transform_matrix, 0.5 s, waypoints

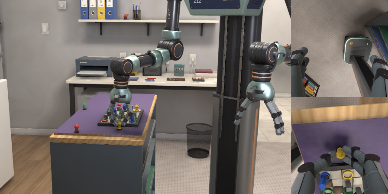R 387 -261 43, 2 -3 -100, 59 -81 3, 11, tips 0 -15 146, 12 14 147, -12 14 147. L 302 301 128, 0 0 -100, 0 -100 0, 126, tips 0 75 145, 12 -74 147, -12 -74 147. Base. Camera 1390 787 464, -73 -66 -21, -67 74 1
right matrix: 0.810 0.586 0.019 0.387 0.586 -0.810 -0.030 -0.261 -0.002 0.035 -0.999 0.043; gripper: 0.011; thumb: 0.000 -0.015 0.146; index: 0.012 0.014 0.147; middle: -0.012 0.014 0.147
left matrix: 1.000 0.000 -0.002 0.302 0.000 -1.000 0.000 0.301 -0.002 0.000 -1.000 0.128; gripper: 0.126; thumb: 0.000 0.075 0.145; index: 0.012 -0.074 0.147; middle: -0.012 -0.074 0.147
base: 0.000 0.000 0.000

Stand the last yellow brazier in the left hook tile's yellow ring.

right matrix: 0.805 0.593 0.017 0.385 0.593 -0.805 -0.021 -0.263 0.002 0.027 -1.000 0.061; gripper: 0.000; thumb: 0.000 -0.009 0.144; index: 0.012 0.009 0.145; middle: -0.012 0.010 0.145
left matrix: 1.000 0.000 -0.002 0.302 0.000 -1.000 0.001 0.301 -0.002 -0.001 -1.000 0.128
